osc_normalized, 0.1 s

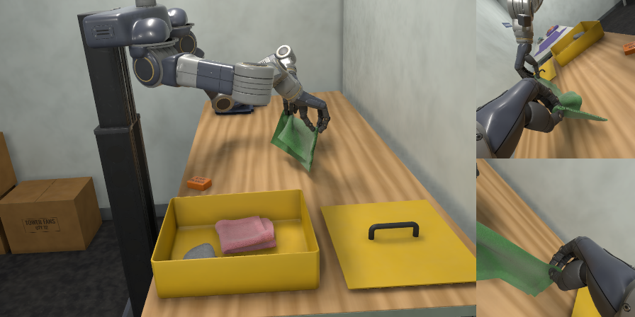R 521 -39 180, 8 2 -100, 97 24 9, 2, tips 17 44 122, 21 60 125, 4 61 125, -13 56 122, -28 58 110. L 456 174 180, 0 -25 -97, 0 97 -25, 2, tips 18 -42 122, 21 -59 125, 4 -58 125, -12 -52 122, -27 -54 109. Base. Camera 325 -1381 639, -4 93 -38, 100 1 -8

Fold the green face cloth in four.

[0.033, 0.006, 0.000, -0.003, 0.004, 0.065, 1.00, 0.000, 0.000, 0.000, 0.000, 0.000, 0.000, 0.000, 0.000, 0.000, 0.000, 0.000, 0.000, 0.000, 0.000, 0.000, -0.034, -0.016, 0.000, 0.005, 0.000, 0.000, 1.00, 0.000, 0.000, 0.000, 0.000, 0.000, 0.000, 0.000, 0.000, 0.000, 0.000, 0.000, 0.000, 0.000, 0.000, 0.000, 0.000, 0.000, 0.000]
